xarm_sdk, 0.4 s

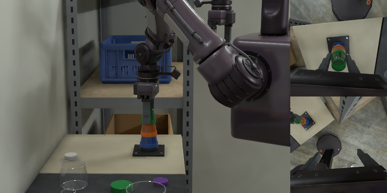R 301 -225 323, 0 0 -100, 0 -100 0, 110. L 437 17 112, 0 0 -100, -33 94 0, 45. Base. Camera -328 1260 504, 52 -83 -21, -85 -53 -1
right.set_servo_cartesian([301.2, -224.6, 323.0, -179.9, 0.2, 0.0])
right.set_gripper_position(850)
left.set_servo_cartesian([437.1, 16.6, 111.8, 180.0, 0.1, -160.8])
left.set_gripper_position(346)
base.move(0.0, 0.0, 0.0)

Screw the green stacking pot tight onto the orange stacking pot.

right.set_servo_cartesian([301.0, -224.8, 323.2, -179.9, 0.1, 0.0])
left.set_servo_cartesian([436.6, 15.9, 111.1, 179.9, 0.0, -211.5])
left.set_gripper_position(267)
base.move(0.1, 0.0, 0.0)
